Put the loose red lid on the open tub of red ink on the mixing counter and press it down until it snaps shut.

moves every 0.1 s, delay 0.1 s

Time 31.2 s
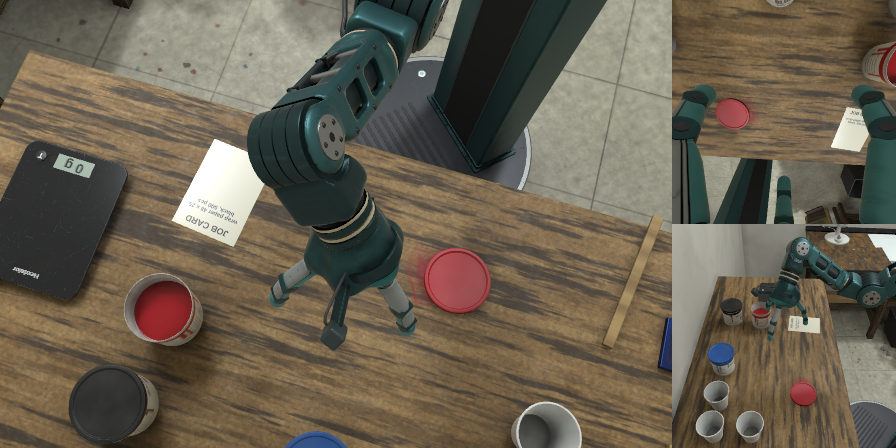C573 R502685290498600494427503568148t500416653i573542653m427542653e517656359

hold
R501500501498501499500t500506500i495497500m505497500
R502501501495504496500t500509500i493496500m507496500
R506505502492506494500t500504501i495497502m505497502
R511509504489508492500t500499500i500500499m500500499
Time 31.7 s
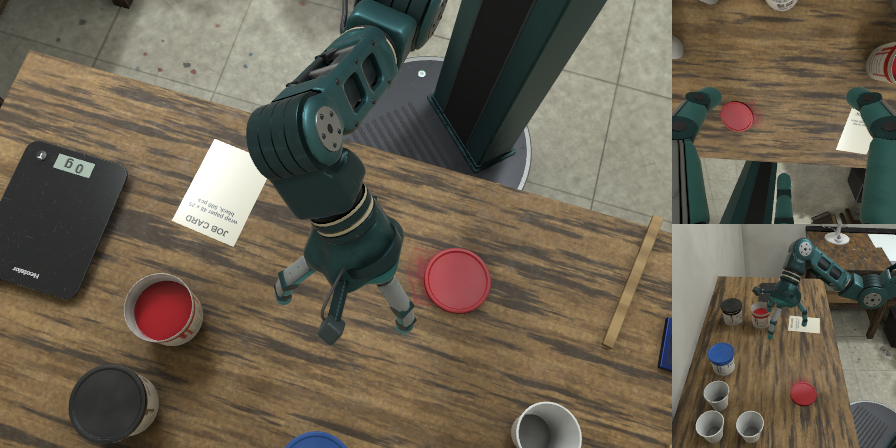C573 R504685290502599487431510571138t500423653i567539653m433539653e517659363

R518514506487509491500t500501499i497498499m503498499
R524517507487509490500t500502499i498499499m502499499
R530521507487509491500t500504500i497498500m503498500
R533524507487509491500i497498501m503498501
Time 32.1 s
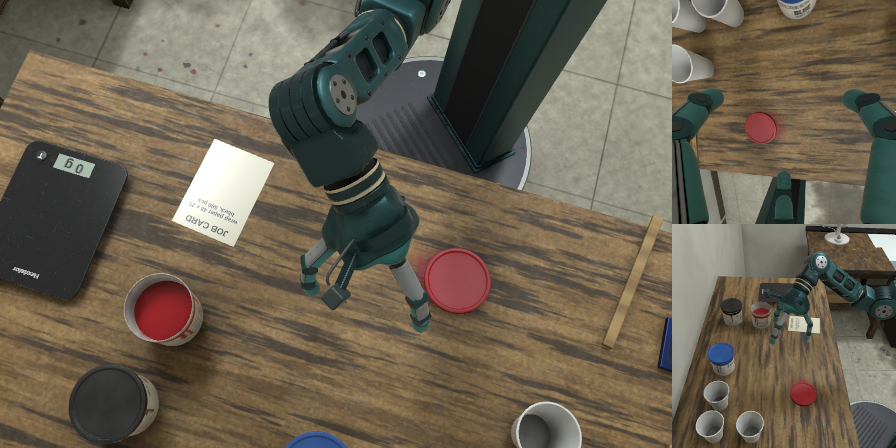C573 R514692292512594468443533575134t500424652i565537653m435537653e524671377

R535526508487509491500t500503501i495497501m505497501
R537527508487509490500t500499500i499500500m501500500
R537529508487509490500t500503500i496498500m504498500
R536529508487509491500t500501499i503501499m497502499
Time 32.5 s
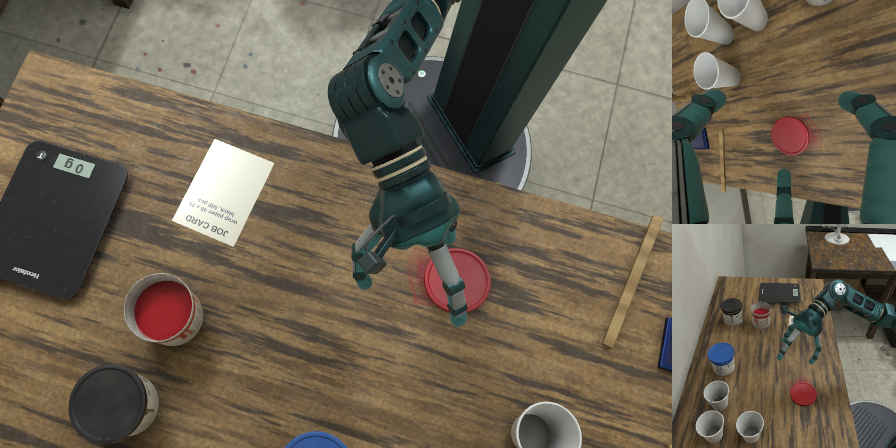C573 R529703294519584450459553574128t500425653i562536653m439535653e536680395

R534528508487509491500
R531527507487509490500
R524524506488508491500t500499500
R516518504490507494500
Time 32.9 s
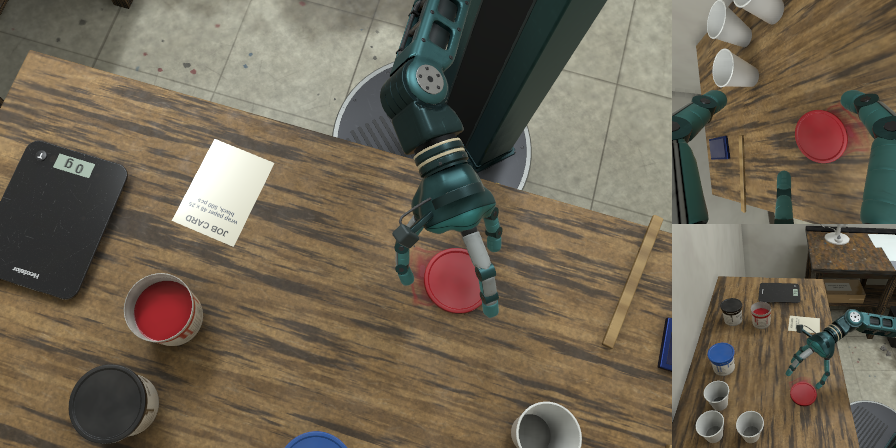C573 R542714297522571433476570567131t500427652i564537652m436537652e543683410

R508511502494505496500
hold
R500501500
hold
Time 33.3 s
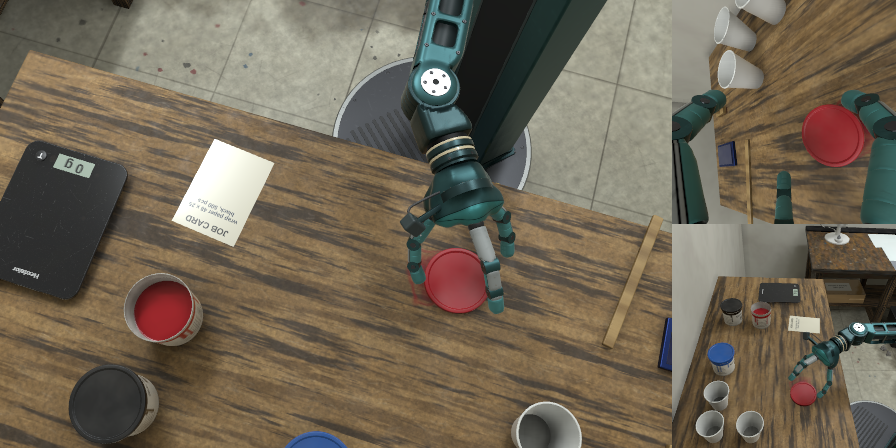C573 R544717297521567428482575564131t500426652i564537652m436537652e544683413

hold
R500502500
R500509500e500509500
R500516500e500518500
R500519500e500521501
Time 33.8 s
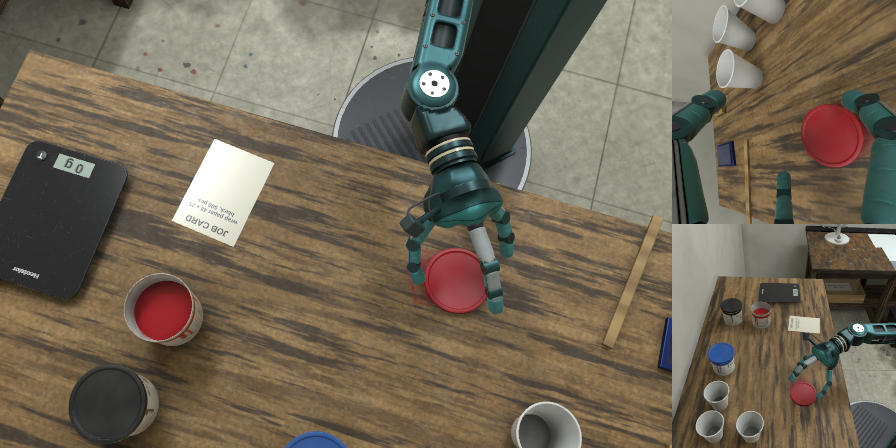C573 R544720297521567428481574564131t500426652i564537652m436537652e544687413

R500514500e500516500
hold
hold
hold
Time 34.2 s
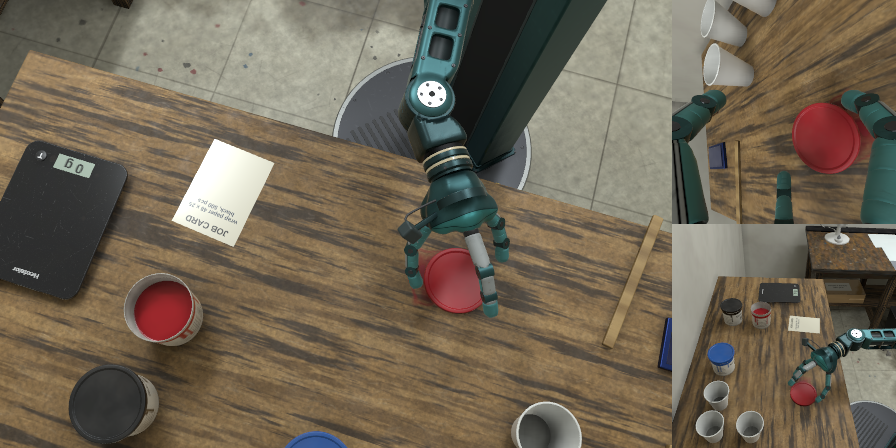C573 R544724297521567428481575564131t500426652i564537652m436537652e544691413

hold
hold
R501509497
R501517494
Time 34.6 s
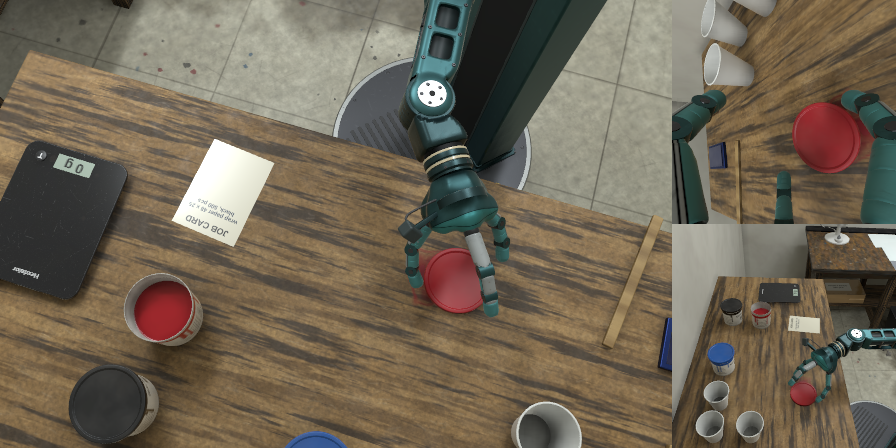C573 R544724297521567428481575564131t500426652i564537652m436537652e544691413

R501520495
R501517497
R501514499
R500510500t500504500i497498500m503499500
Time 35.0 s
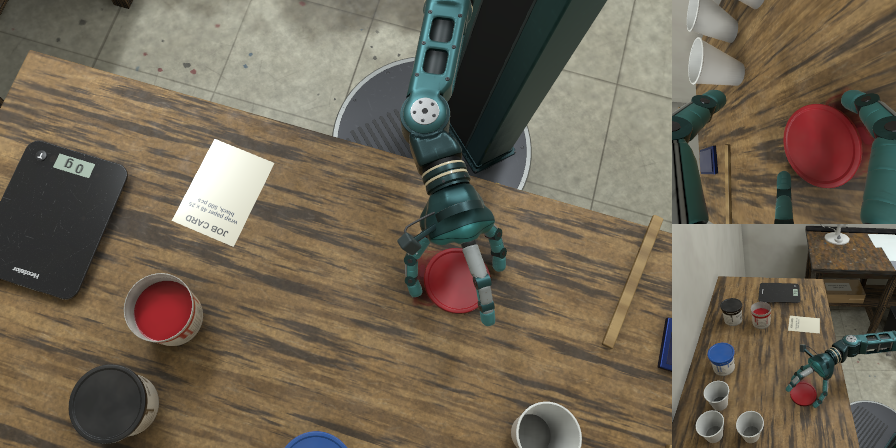C573 R545733295521567428481575564131t500426652i564537652m436537652e544691410

R500507500t500510500i493496500m507496500
R500506501t500513500i489494500m511494500
R500506500i489494500m511493500
R500505499i495497500m505497500
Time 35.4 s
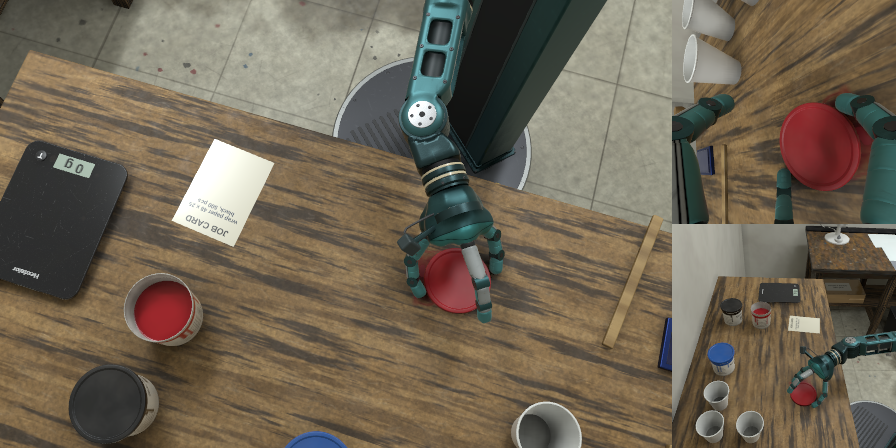C573 R545734295521566428482575564113t500437652i556533652m443533652e543691409

R500505499t500503500i500500501m501500500
Rt500493500i496498501m504498501
Rt500494500i494496501m507496501
Rt500495501
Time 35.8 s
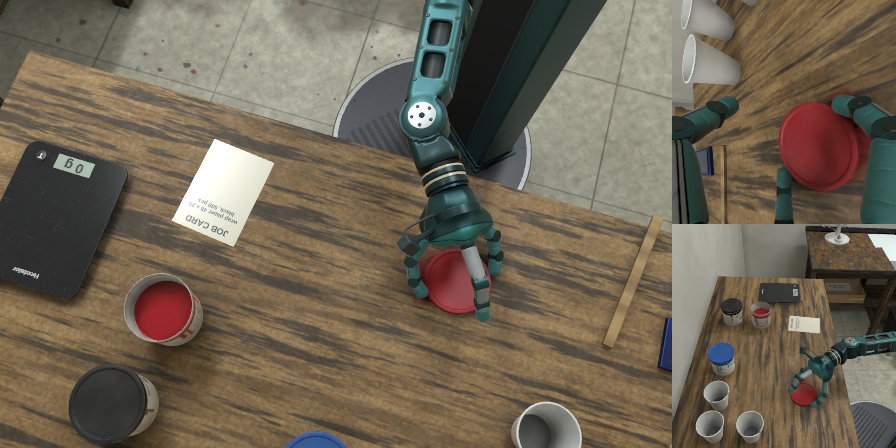C573 R545734295521566428482575564113t500435652i555532652m444532652e543691409

hold
hold
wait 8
R499498500
R496489499
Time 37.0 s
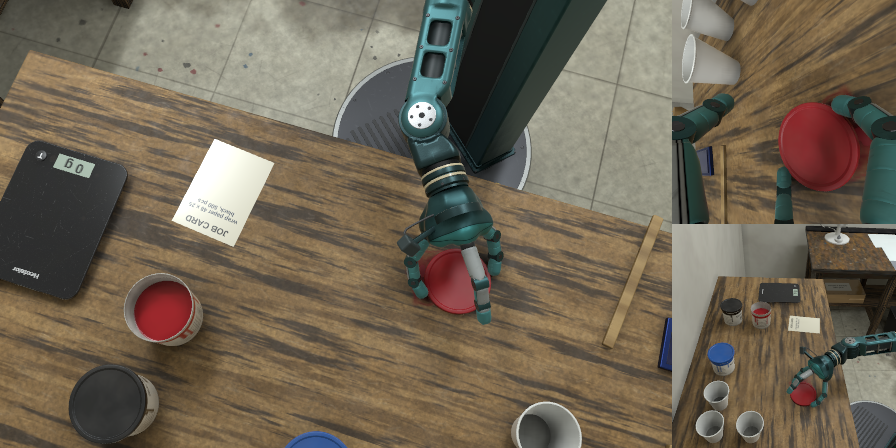C573 R545734295521567429481574564113t500434653i555532652m444532652e543691410

R485473497499503500500
R473462497499507500500
R462461498498509499500
R456466497498510499500
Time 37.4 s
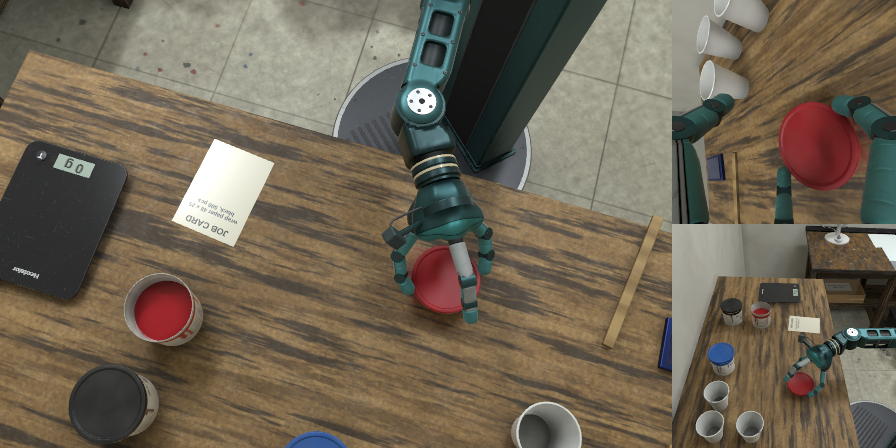C573 R534721294515566426487575564113t500434653i555532652m444532652e543691411

R452473495498511500500
R449477493498512500500
R448481493498512500500
R448483494498512500500
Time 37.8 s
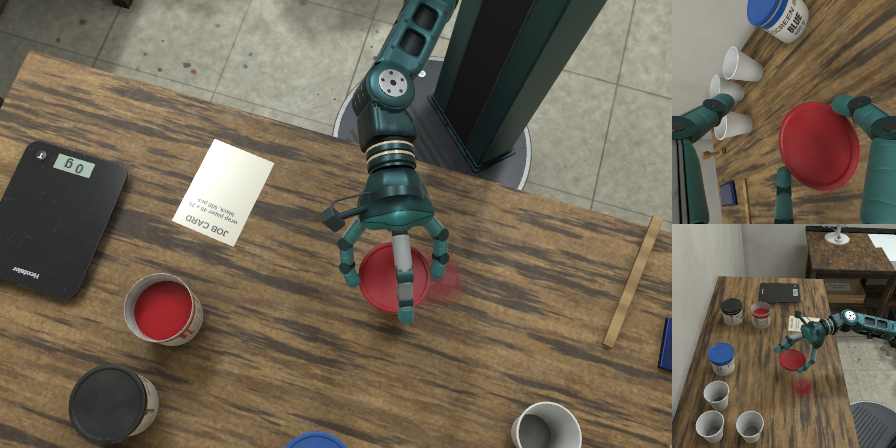C573 R513711292504564423498577564113t500434653i555532652m444532652e540690407

R447486495498511501500
R446488496497511501500
R446490495497511501500
R445492495497511501500
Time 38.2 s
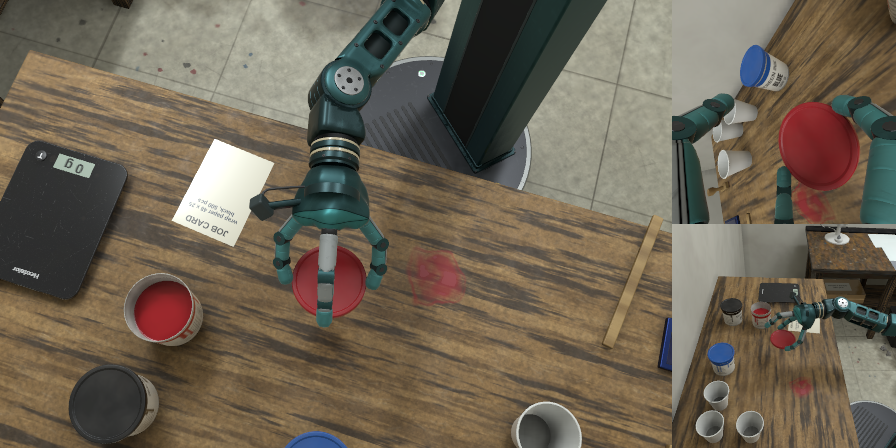C573 R490705290491560421507580560113t500434653i555532652m444532652e534689400

R445494495497510501500
R445495495497510500500
R445497495497509501500
R447499495497509501500
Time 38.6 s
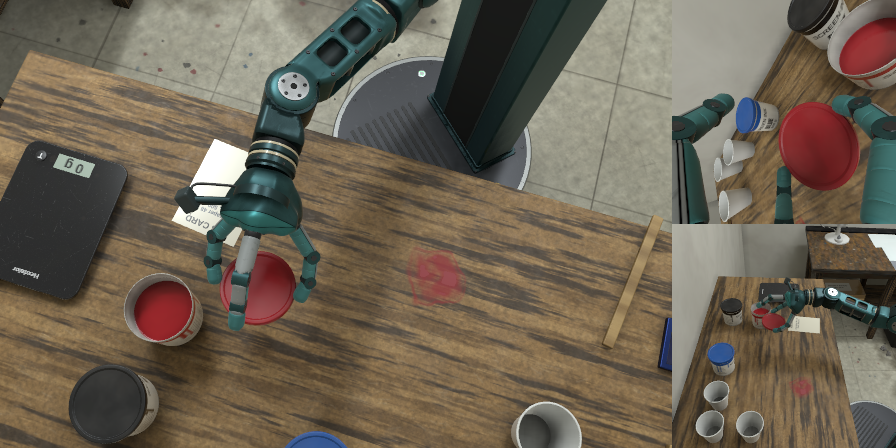C573 R467703288480557420514582555113t500434653i555532652m444532652e525685393

R455501496498507501500
R466502497498505501500
R482501499499503501500
R495501500
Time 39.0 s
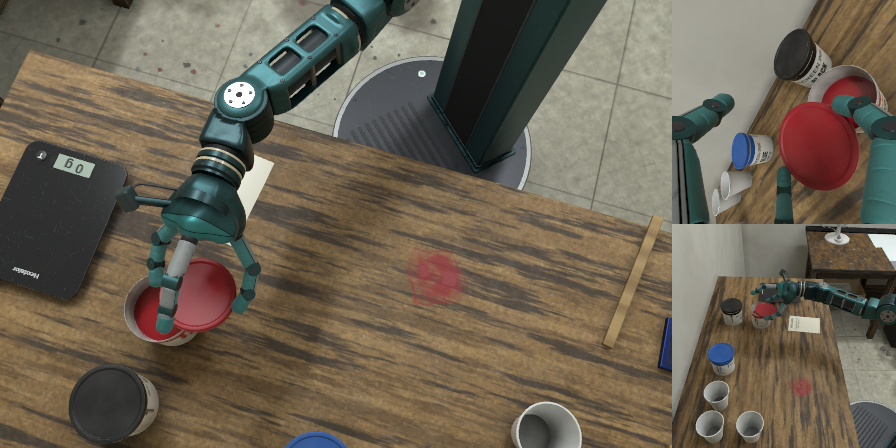C573 R452703287474554420518584551113t500434653i555532652m444532652e518682389

hold
R501500500
hold
hold
hold
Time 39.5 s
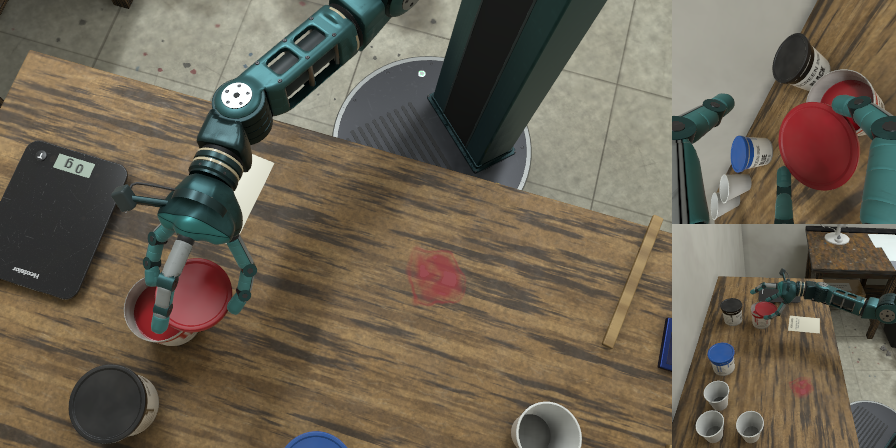C573 R451703287473554421518584551113t500434653i555532652m444532652e517681388

hold
hold
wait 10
R491501499500501500500
R481503498500502500500
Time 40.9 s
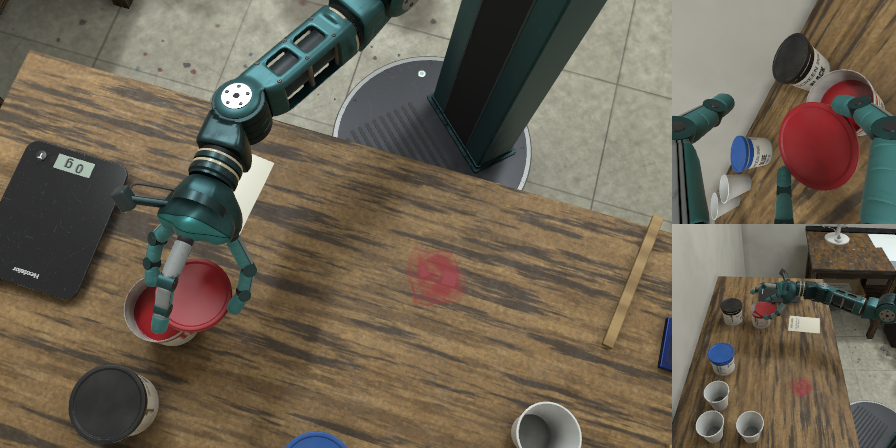C573 R451703287473554421518584551113t500434653i555532652m444532652e516681388

R473506498500503500500
R470509498500503500500
R477510498500503500500
R487510499500503500500
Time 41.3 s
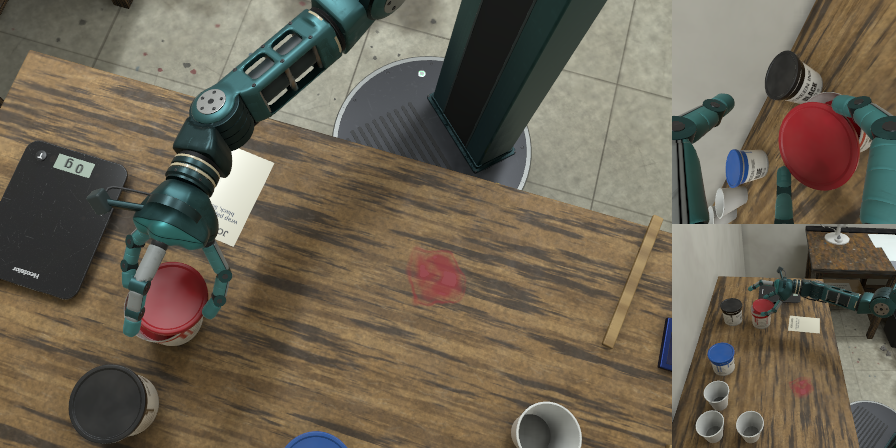C573 R440706286470554422520584551113t500434653i555532652m444532652e508676383

R495509500
R499507500
R500504499
R499502497
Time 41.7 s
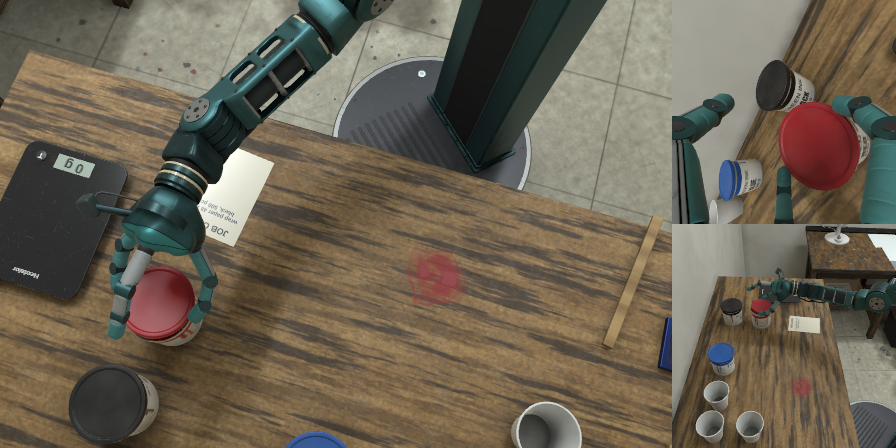C573 R438710286468554422521584550113t500434653i555532652m444532652e507674382

R499501496501500500500
R499501496502500499500
R499502495505500498500
R499502495507500497500
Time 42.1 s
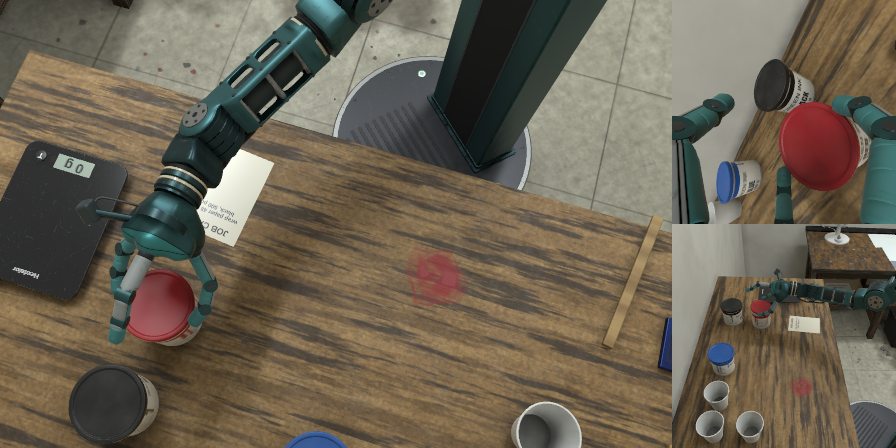C573 R438711284469556423522583552113t500434653i555532652m444532652e506672380

R499504496509500496500
R498503497509500497500
R498502498505500498500t500499500i496498501m504498501
Rt500498499i501500501m500500501
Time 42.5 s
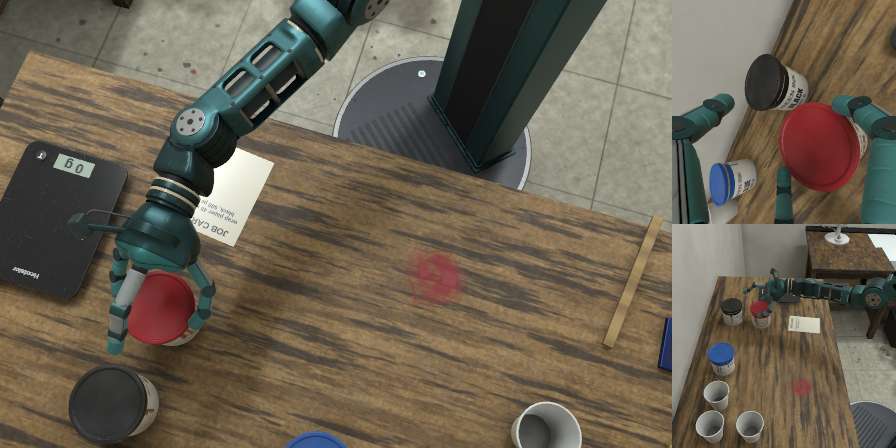C573 R437712283471566431525575561113t500434653i555532652m444532652e504670378

Ri504502500m497502500
Ri504502500m497502500
hold
hold
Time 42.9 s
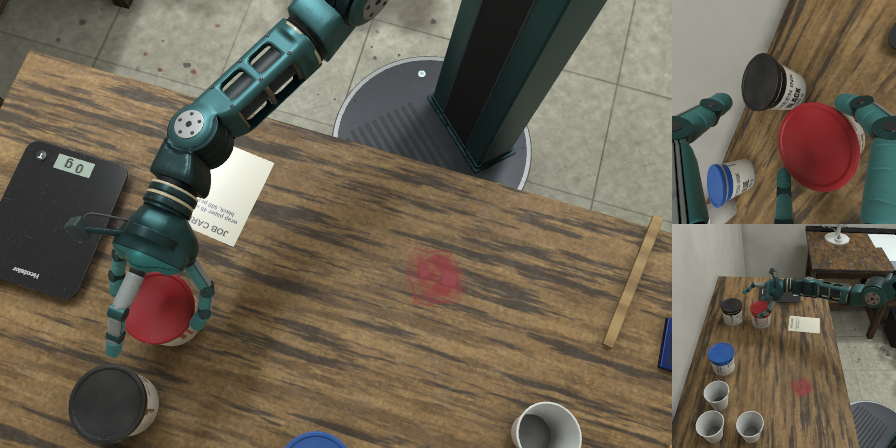C573 R437712283472567431526575561119t500432652i559534652m441534652e504670378

hold
R500498500
R500493500
R500488501t500505500i498499500m503498500
R501489502t500510500i493496500m508495500
